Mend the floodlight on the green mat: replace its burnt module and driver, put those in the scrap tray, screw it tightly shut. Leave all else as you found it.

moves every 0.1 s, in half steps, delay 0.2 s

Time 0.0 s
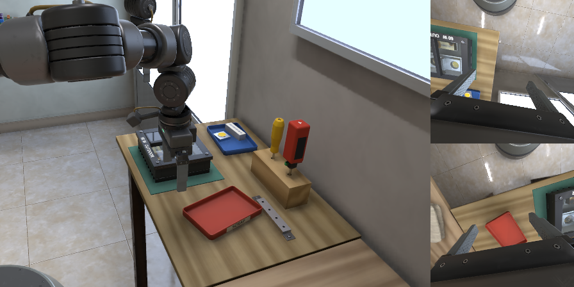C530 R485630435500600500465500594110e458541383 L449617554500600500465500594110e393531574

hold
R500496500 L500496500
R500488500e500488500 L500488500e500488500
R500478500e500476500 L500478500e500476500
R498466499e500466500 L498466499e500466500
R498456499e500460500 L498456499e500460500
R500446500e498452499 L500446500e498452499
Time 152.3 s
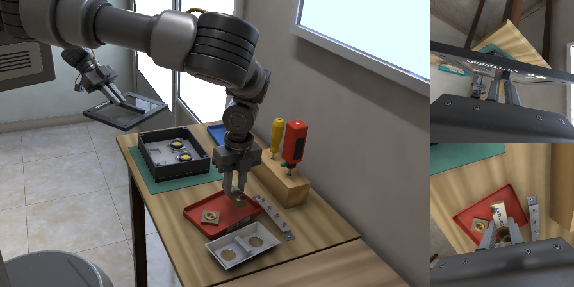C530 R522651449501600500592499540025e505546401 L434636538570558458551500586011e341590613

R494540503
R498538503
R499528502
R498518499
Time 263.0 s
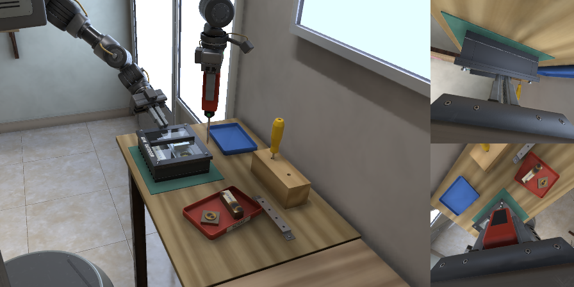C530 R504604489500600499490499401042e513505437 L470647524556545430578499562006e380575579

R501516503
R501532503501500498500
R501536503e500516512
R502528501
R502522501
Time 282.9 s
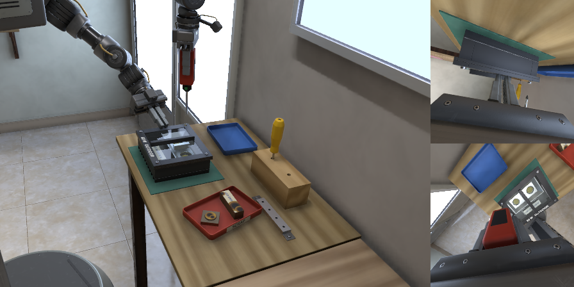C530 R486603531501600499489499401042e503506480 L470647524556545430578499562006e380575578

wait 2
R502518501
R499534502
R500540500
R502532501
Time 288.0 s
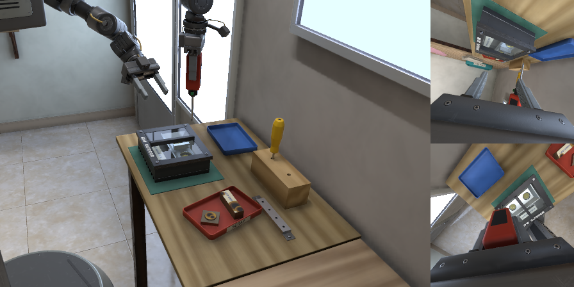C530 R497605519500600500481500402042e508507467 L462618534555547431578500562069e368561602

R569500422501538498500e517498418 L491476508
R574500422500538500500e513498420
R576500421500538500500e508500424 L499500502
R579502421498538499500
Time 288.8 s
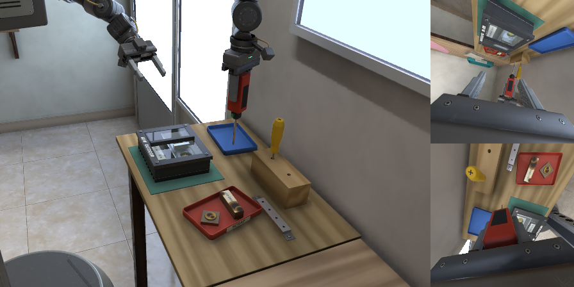C530 R527606489500600500436500423042e513508435 L460611536555547431578500562069e366557606

R581500429500536500500e497502469
R583500434500534500500e499502481
R580498444499532497500e501502494 L500500500
R574498454499528497500
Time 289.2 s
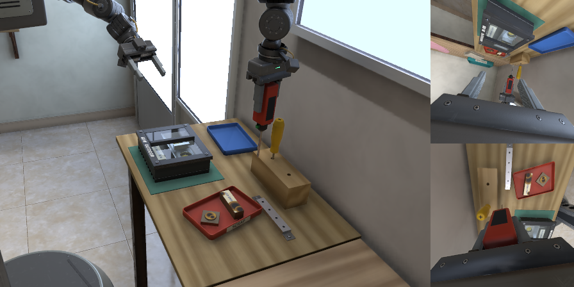C530 R543606474500600500418500443042e512509428 L460611536555547431579500562069e366558606

R559500473499518497500
R543500490498510499500
R522498501
R508498502
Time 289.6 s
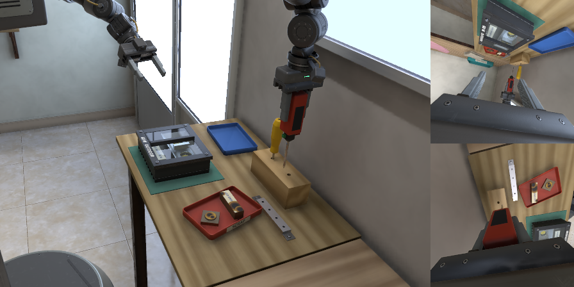C530 R557606466501600500410501457042e513511432 L460611536555547431578500562069e366557605

hold
hold
hold
hold
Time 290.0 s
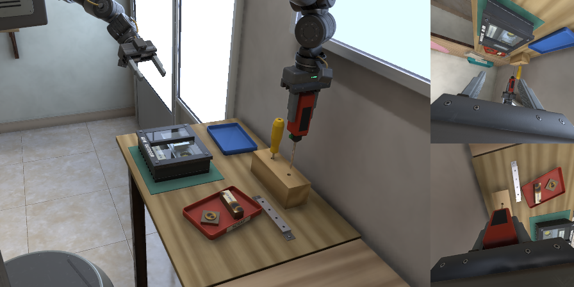C530 R559606466501600500409501458042e513511433 L460611536555547431579500562069e366557605

R499498502
hold
hold
hold
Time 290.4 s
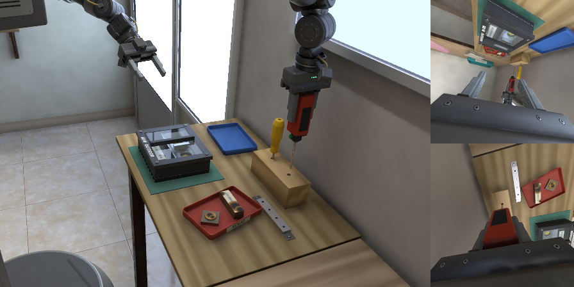C530 R559606466501600500409501458042e513511433 L460611536555547431579500562069e366557605

hold
R497496498
hold
R497498498
hold
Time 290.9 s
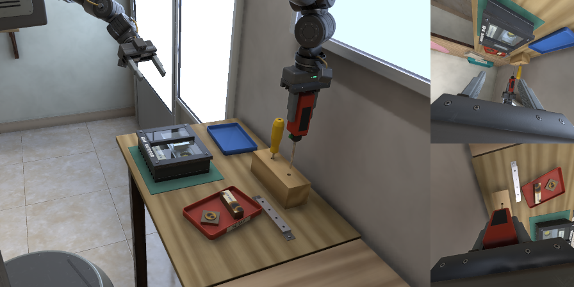C530 R559606466501600500409501458042e513511432 L460611536555547431579500562069e366557605

hold
hold
R499508502503500499500
R499520502
R500524500
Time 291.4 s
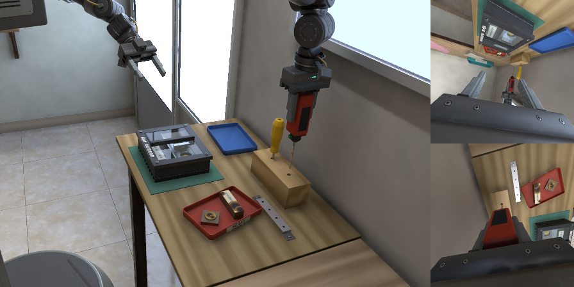C530 R558606466501600500409501458042e513511432 L460611536555547431579500562069e366557605

R500520500
R499518502
R499516502
R500508500
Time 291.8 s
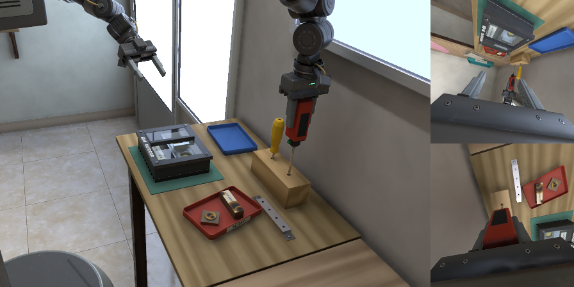C530 R559611466501600501409501458042e513514433 L460611536555547431578500562069e366557605

R498502499
hold
hold
hold
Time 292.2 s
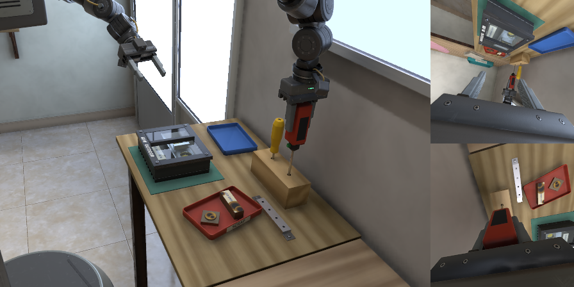C530 R559613466501600501409502458042e513515433 L460611536555547431579500562069e366557605

R500514500
R500530500
R500542500
R500544500
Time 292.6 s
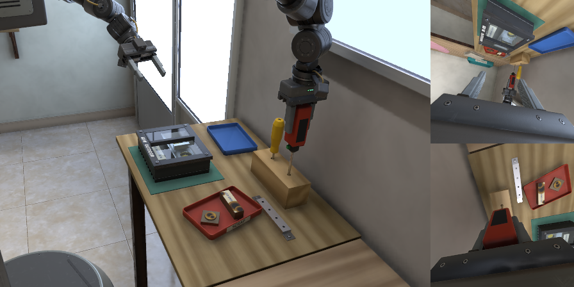C530 R559617466501600501409502458042e513517434 L460611536555547431578500562069e366557605

R497542501
R497534501
R497522501
R498512499
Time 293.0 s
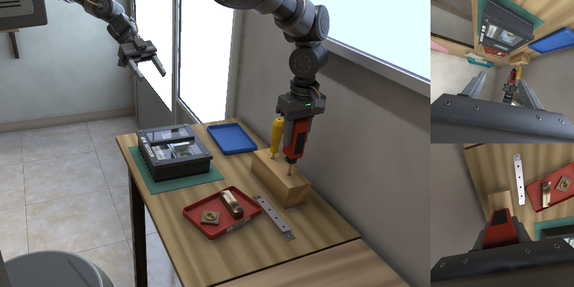C530 R559625466502600501409502458042e512523437 L460611536555547431578500562069e366557605

R498506499
hold
hold
hold
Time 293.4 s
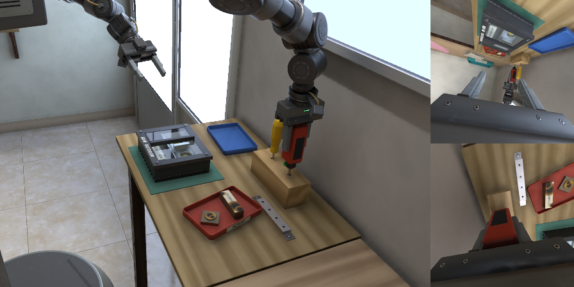C530 R559627466502600501409502458042e512524437 L460611536555547431578500562069e366557605

R497498501500500500520
hold
hold
hold
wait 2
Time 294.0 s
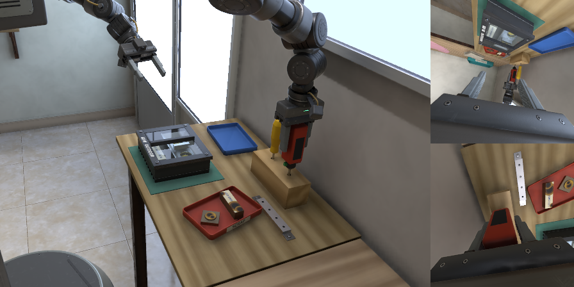C530 R558626466502600501409502458062e512524437 L460611536555547431579500562069e366557605

hold
R500500500
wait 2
R500484500
R500466500
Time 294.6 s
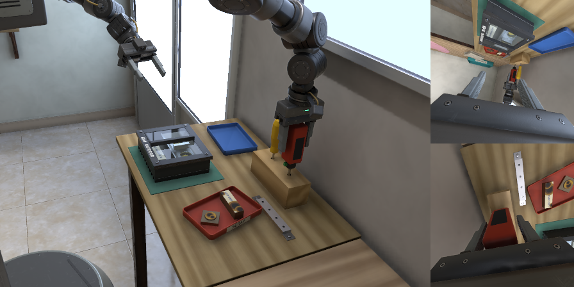C530 R558627466502600501409502458062e512524437 L460611536555547431579500562069e366557605

R500446500
R499438497
R498434499
R498436499e503454486
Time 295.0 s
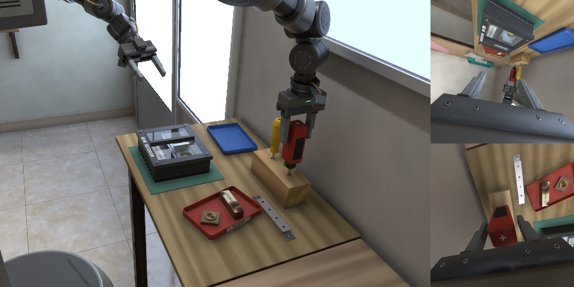C530 R559615466502600501409502458062e513518434 L460611536555547431579500562069e366557605

R500440500
R499448497
R495460476
R489472450
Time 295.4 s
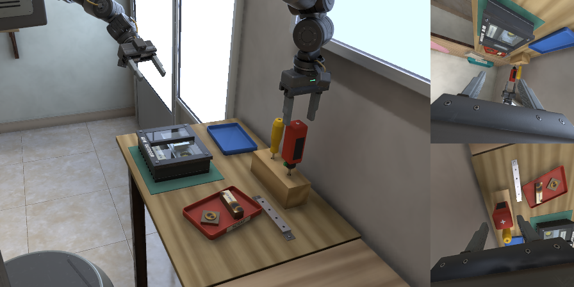C530 R558604466502600501409502458062e513510431 L460611536555547431579500562069e366557605

R483484424
R480492413500502500518
R480496413
R484496427
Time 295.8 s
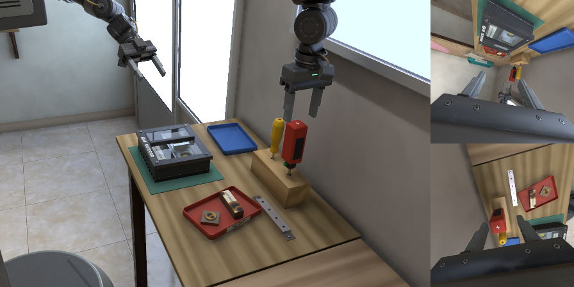C530 R555601450502600501409502459062e510508417 L460611536555547431579500562069e366557605

R487498446
R491498463
R496498482
R499500493
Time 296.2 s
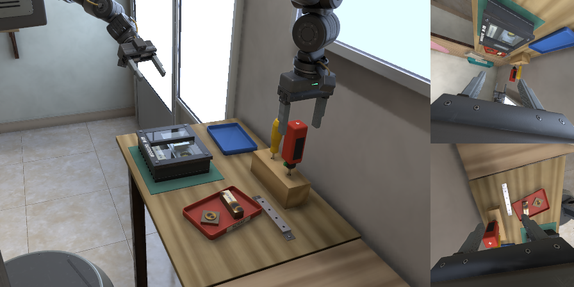C530 R553600440502600501409502459080e507508405 L460611536555547431579500562069e366557605

hold
hold
hold
hold
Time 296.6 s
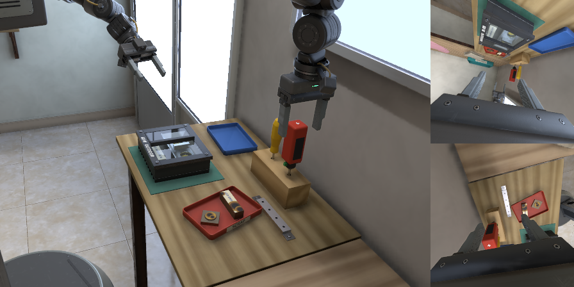C530 R553601440502600501409502459080e507508405 L460611536555547431578500562069e366557605

hold
hold
hold
hold
